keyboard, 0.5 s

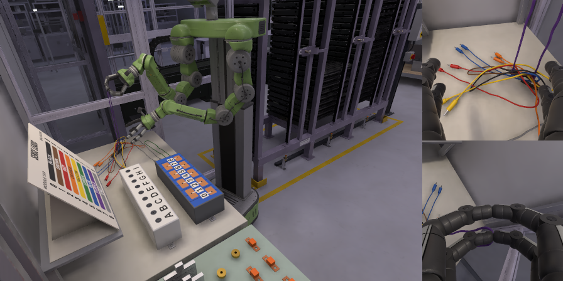R -539 363 1207, -72 41 -56, -57 -81 15, 0, tips 18 -6 131, 18 5 131, -18 7 132, -18 -6 131. L -475 598 1193, -85 43 -29, -32 0 95, 126, tips 18 74 147, 18 -74 147, -18 -74 147, -18 74 147. Base. Camera 1586, -3 49 87, 100 6 0

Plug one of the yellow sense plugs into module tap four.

R> f1 L> a52 f10 s13
